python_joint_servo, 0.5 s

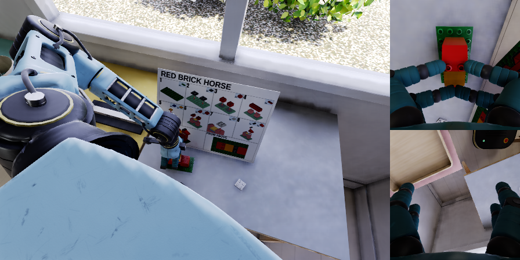R joints 55 128 -40 127 -61 94 99, 257 -442 448, 0 0 -100, 0 100 0, 112, tips 19 -66 131, 19 66 131, -19 66 131, -19 -66 131. L joints 68 72 -125 126 -136 53 102, 254 274 59, 1 0 -100, 87 50 1, 20, tips 19 18 108, 19 -19 107, -19 -6 103, -19 6 103. Torso joints 821. Base. Head 40 60. Camera 99 40 725, 38 32 -87, 64 -77 0
right.servo_j([0.959, 2.238, -0.692, 2.213, -1.057, 1.633, 1.727])
right.gripper.move(0.112)
right.move_thumb(0.019, -0.066, 0.131)
right.move_index(0.019, 0.066, 0.131)
right.move_middle(-0.019, 0.066, 0.131)
right.move_ring(-0.019, -0.066, 0.131)
left.servo_j([1.192, 1.263, -2.176, 2.204, -2.375, 0.933, 1.781])
left.gripper.move(0.020)
left.move_thumb(0.019, 0.018, 0.108)
left.move_index(0.019, -0.019, 0.107)
left.move_middle(-0.019, -0.006, 0.103)
left.move_ring(-0.019, 0.006, 0.103)
torso.move(0.821)
base.move(0.000, 0.000, 0.000)
head.move(0.698, 1.048)

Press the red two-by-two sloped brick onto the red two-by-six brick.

right.servo_j([0.960, 2.238, -0.689, 2.211, -1.055, 1.637, 1.725])
left.servo_j([1.200, 1.288, -2.171, 2.230, -2.368, 0.936, 1.769])
left.gripper.move(0.024)
left.move_thumb(0.019, 0.021, 0.107)
left.move_index(0.019, -0.022, 0.107)
left.move_middle(-0.019, -0.009, 0.103)
left.move_ring(-0.019, 0.009, 0.103)
torso.move(0.820)
